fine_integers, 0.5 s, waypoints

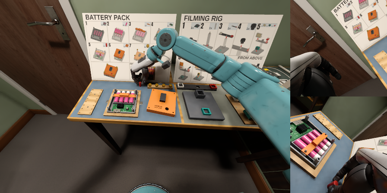R 622 -45 25, 0 0 -100, 27 96 0, 2, tips 15 34 125, 16 58 126, 6 43 74. L 479 327 216, 0 0 -100, -100 1 0, 29, tips 15 -16 125, 16 -77 126, 7 -44 74. Base. Head -9 49. Camera 249 -12 343, 65 -10 -75, -16 -99 0
62156,-4468,2533,4213,31117,-70,178,1536,3386,12460,1617,5790,12609,607,4338,7435,47936,32713,21612,22137,-22267,-43,2920,1536,-1625,12460,1556,-7722,12575,666,-4368,7394,0,0,0,-1556,8491

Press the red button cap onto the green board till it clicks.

62155,-4467,2514,4124,31060,-99,0,1639,4964,11917,1809,4380,12019,612,4357,6895,47987,32724,21595,22137,-22267,-44,2878,1525,-1648,12459,1553,-7702,12573,668,-4303,7342,1,47,0,-1718,8430
